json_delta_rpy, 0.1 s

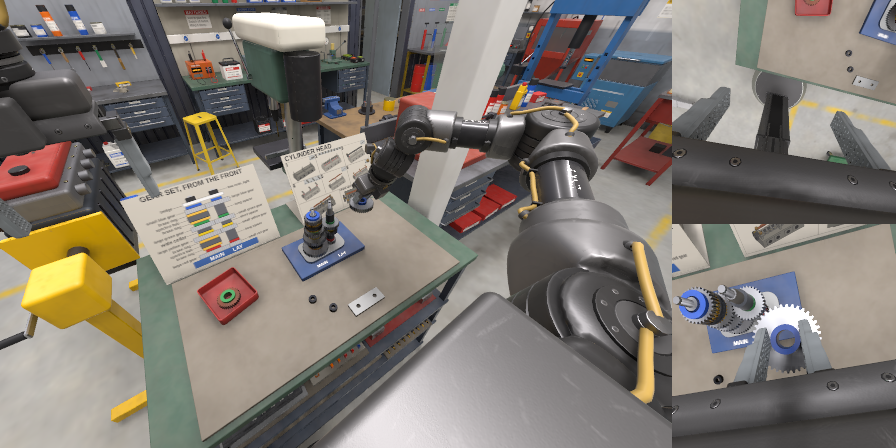R 573 -463 267, 50 -1 -87, -2 -100 0, 32. L 454 55 555, 0 0 -100, 0 -100 0, 110. Base. Head -35 43. Camera 118 -49 724, 60 -42 -68, -57 -82 0

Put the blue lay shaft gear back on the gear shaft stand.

{"right": {"position": {"x": 18.0, "y": 16.4, "z": -1.2}, "grip": 0.00}}
